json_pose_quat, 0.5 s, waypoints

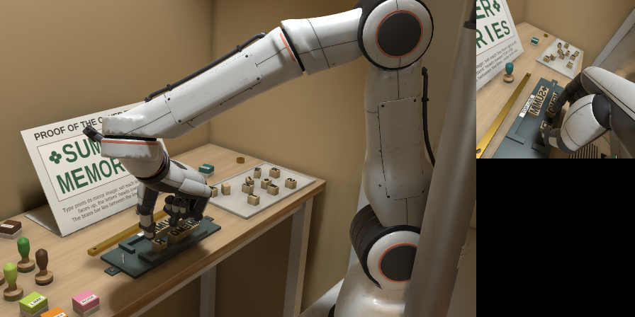R 466 155 68, 23 -2 -97, 5 -100 3, 24, tips 22 35 177, 22 98 178, 9 62 95, -14 58 85, -31 57 77. Base. Camera -209 731 571, 60 -71 -37, -75 -66 5
{"arm": {"position": [0.466, 0.155, 0.068], "rotation": [0.011, 0.993, 0.025, 0.116], "gripper": 0.024, "thumb": [0.022, 0.035, 0.177], "index": [0.022, 0.098, 0.178], "middle": [0.009, 0.062, 0.095], "ring": [-0.014, 0.058, 0.085], "little": [-0.031, 0.057, 0.077]}, "base": [0.000, 0.000, 0.000]}

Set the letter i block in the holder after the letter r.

{"arm": {"position": [0.506, -0.019, 0.069], "rotation": [0.002, 0.970, 0.233, 0.071], "gripper": 0.028, "thumb": [0.021, 0.032, 0.176], "index": [0.022, 0.100, 0.178], "middle": [0.009, 0.062, 0.105], "ring": [-0.014, 0.057, 0.093], "little": [-0.030, 0.055, 0.084]}}
